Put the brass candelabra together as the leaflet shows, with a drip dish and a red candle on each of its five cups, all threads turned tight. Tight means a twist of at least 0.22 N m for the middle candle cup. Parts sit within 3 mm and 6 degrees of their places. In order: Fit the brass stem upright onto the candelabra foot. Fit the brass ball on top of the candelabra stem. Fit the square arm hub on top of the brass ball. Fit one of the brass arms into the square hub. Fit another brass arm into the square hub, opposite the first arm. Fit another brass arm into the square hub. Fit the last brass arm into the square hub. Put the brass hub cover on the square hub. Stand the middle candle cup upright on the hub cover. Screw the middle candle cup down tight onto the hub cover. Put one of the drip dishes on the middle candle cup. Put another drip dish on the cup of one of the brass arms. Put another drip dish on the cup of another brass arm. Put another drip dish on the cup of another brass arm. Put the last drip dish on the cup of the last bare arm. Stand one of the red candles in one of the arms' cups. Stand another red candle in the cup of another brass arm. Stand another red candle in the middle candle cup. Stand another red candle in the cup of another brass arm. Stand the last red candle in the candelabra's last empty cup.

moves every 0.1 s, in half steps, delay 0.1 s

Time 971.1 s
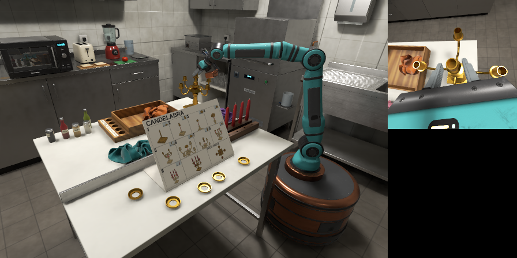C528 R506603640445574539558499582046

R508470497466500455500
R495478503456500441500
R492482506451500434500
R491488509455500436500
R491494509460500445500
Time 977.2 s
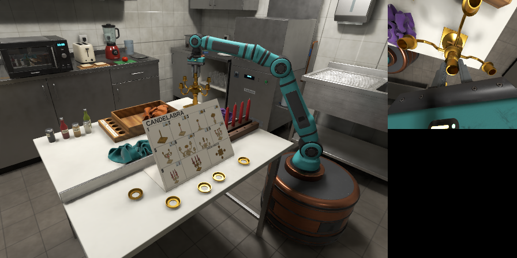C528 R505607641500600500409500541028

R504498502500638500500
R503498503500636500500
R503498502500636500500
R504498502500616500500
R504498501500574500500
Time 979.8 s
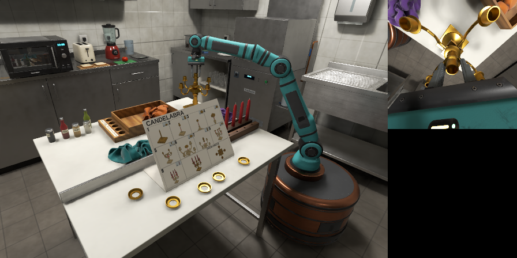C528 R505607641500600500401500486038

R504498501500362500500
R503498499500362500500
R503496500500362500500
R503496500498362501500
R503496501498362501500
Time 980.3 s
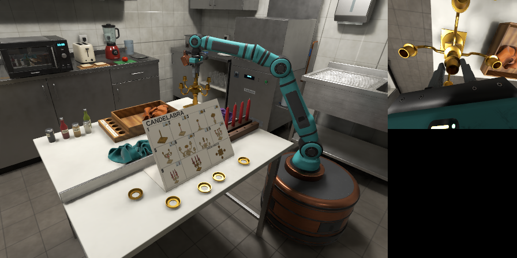C528 R505608641500600501460501408038

R504496501500362500500
R504498500500362500500
R504498501500362500500
R502498501500362500500
R502496501500362500500
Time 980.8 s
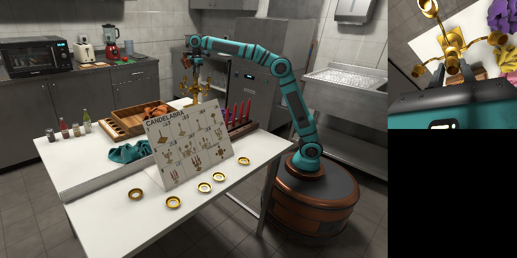C528 R505607641500600500557500418038

R503496500500362500500
R503496501500362500500
R504498500500394500500
R504498499500438500462
hold
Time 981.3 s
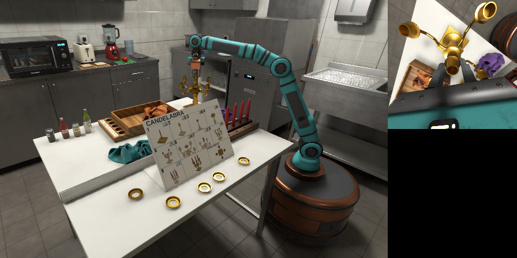C528 R505607641500600500600500501038

R502496500
hold
hold
R502496500500532500500
R502496500500576500500
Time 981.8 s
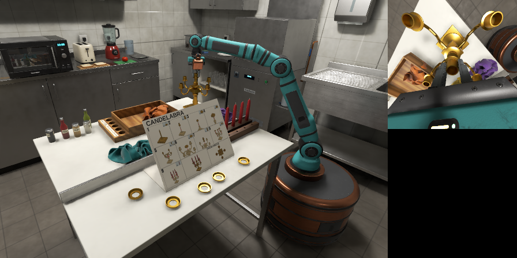C528 R505607641500600500599500511028

R502496500498614500500
R502496500498632500500
R502496500498638500500
R503496501500640500500
R503498500500640500500
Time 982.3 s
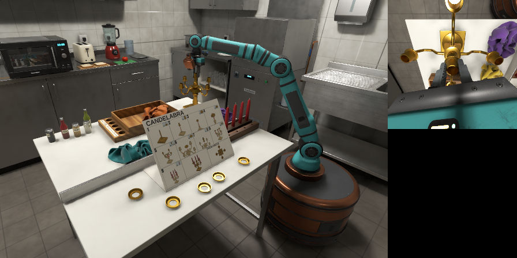C528 R505608641500600500575500434028

R501498501500640500500
R502498501500640500500
R502498501500640500500
R502498500500640500500
R502498502500638500500
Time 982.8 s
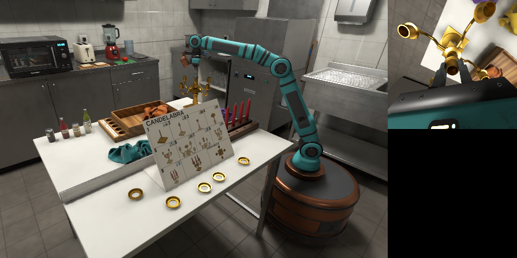C528 R505608641500600500482500402028

R501498502500638500500
R501498502500638500500
R501498502500640500500
R502498501500640500500
R501498503500640500500
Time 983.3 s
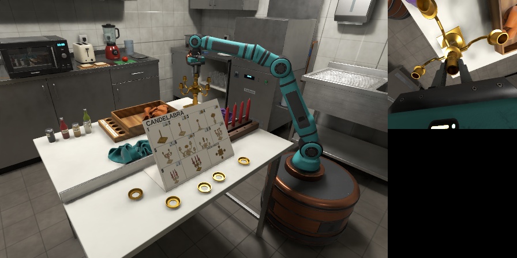C528 R505608640500600500407500464028

R501498502500638500500
R502498502500638500500
R503498504500640500500
R503498503500640500500
R504498502500638500500
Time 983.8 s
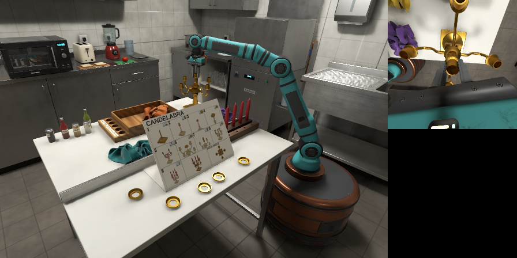C528 R505608640500600500420500560028

R503498503500606500500
R503498502500562500500
R504496502500526500500
hold
hold
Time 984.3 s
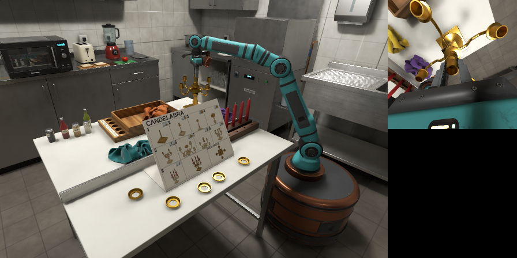C528 R505608641500600500466500594028

hold
R504496501500500500510
R504496501500500500509
hold
R504498501
R502498501500486500500
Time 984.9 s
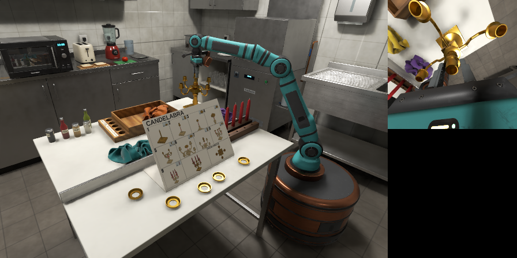C528 R505608641500600500467500594037

R504498501500446500500
R502496501500404500500
R504496500500374500500
R503496499502364501500
R503498500501362501500
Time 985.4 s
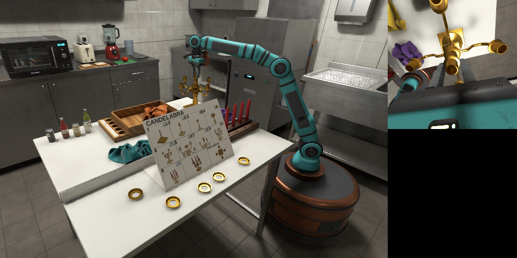C528 R505608641501600500429501571037

R503496501501362502500
R503498501500362500500
R504496499500362500500
R504498500500362500500
R504496501500362500500
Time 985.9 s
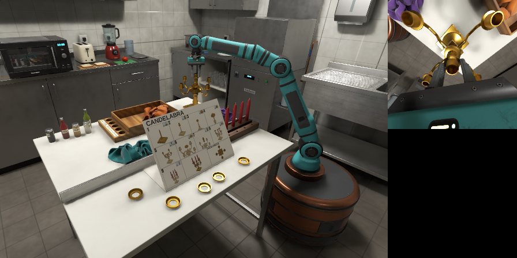C528 R505608641500600500403500477037

R504496502499362502500
R503496500499362502500
R503498500499362501500
R503498501500362500500
R503498501500362500500
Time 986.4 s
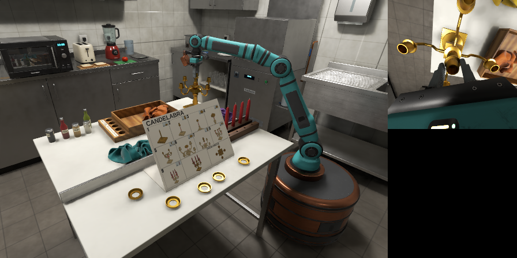C528 R505608641500600500468500405037

R502496500500362500500
R504496500500362500500
R504496501500362500500
R504498502500362500500
R503498500500362500500
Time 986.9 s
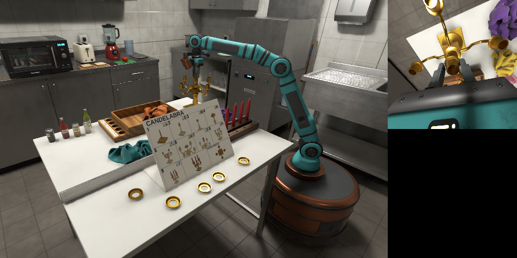C528 R505608641500600500564500423037

R503498500500362500500
R502496499500362500500
R502496501500362500500
R502496500500370500500
R504498501500406500500
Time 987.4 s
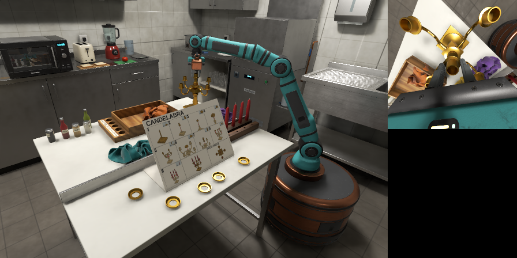C528 R505608641500600500599500514037

R504496499500450500463
hold
hold
hold
R504496500500508500500
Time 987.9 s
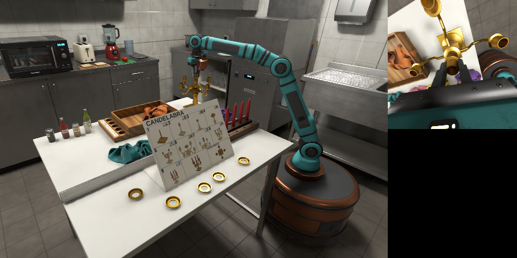C528 R505608641500600500585500553028

R504496500500546500500
R504496500500590500500
R504496502500622500500
R502496501498634499500
R502496500498638500500
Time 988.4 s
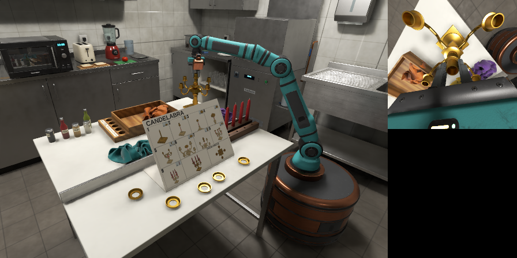C528 R505608641500600500600500505028

R502496500500638500500
R502496501500638500500
R503496501500638500500
R503496500500640500500
R502496501500640500500
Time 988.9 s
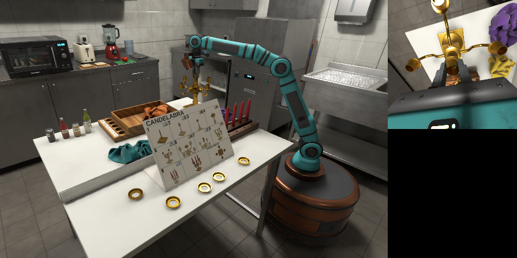C528 R505608641500600500557500418028

R502496501500640500500
R502496501500638500500
R502496502500638500500
R502496502500638500500
R501496502500638500500
